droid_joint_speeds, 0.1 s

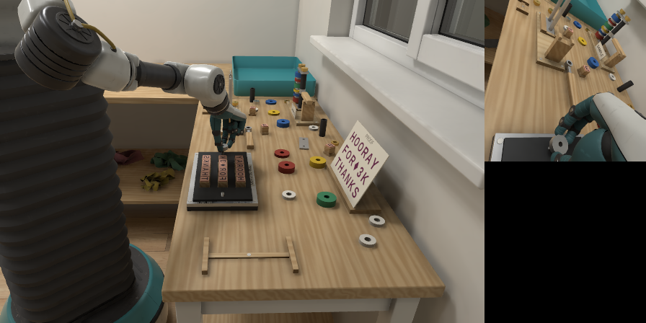R joints -32 57 114 47 -36 1, 328 -390 56, 0 0 -100, 94 35 0, 17, tips 15 29 125, 24 62 126, 6 60 125, -10 43 56, -22 42 51. Torso joints 417. Base. Camera -242 -1078 473, 60 65 -46, 74 -67 2

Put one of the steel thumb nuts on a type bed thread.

[0.01, -0.03, -0.05, 0.08, 0.05, -0.10, 0.98, 0.000, 0.000, 0.000, 0.000, 0.000, 0.000, 0.000, 0.010, 0.005, 0.000, 0.000, 0.000, 0.000, 0.000, 0.000, 0.000, 0.000, 0.000, 0.00]
